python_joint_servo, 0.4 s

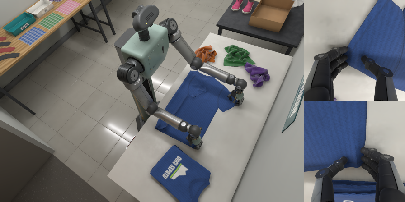R joints 15 0 3 85 -4 -100 1, 550 -250 819, 0 0 -100, 100 -1 0, 34, tips 0 -27 145, 23 24 146, 0 25 146, -23 25 146. L joints 37 0 0 53 -5 -89 6, 663 233 819, 0 0 -100, -100 -1 0, 34, tips 0 27 145, 23 -25 146, 0 -26 146, -23 -24 147. Torso joints 834. Base. Camera 741 -734 2266, -39 37 -84, 82 55 -14
right.servo_j([0.257, -0.001, 0.055, 1.489, -0.065, -1.740, 0.023])
right.gripper.move(0.034)
right.move_thumb(0.000, -0.027, 0.145)
right.move_index(0.023, 0.024, 0.146)
right.move_middle(0.000, 0.025, 0.146)
right.move_ring(-0.023, 0.025, 0.146)
left.servo_j([0.638, 0.007, 0.002, 0.922, -0.096, -1.554, 0.096])
left.gripper.move(0.034)
left.move_thumb(0.000, 0.027, 0.145)
left.move_index(0.023, -0.025, 0.146)
left.move_middle(0.000, -0.026, 0.146)
left.move_ring(-0.023, -0.024, 0.147)
torso.move(0.834)
base.move(0.000, 0.000, 0.000)

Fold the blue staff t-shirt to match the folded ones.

right.servo_j([0.234, -0.004, 0.058, 1.512, -0.066, -1.743, 0.021])
right.gripper.move(0.021)
right.move_thumb(0.000, -0.019, 0.145)
right.move_index(0.023, 0.018, 0.146)
right.move_middle(0.000, 0.019, 0.146)
right.move_ring(-0.023, 0.019, 0.146)
left.servo_j([0.606, 0.006, 0.003, 0.966, -0.098, -1.568, 0.097])
left.gripper.move(0.022)
left.move_thumb(0.000, 0.019, 0.145)
left.move_index(0.023, -0.019, 0.146)
left.move_middle(0.000, -0.019, 0.146)
left.move_ring(-0.023, -0.017, 0.147)
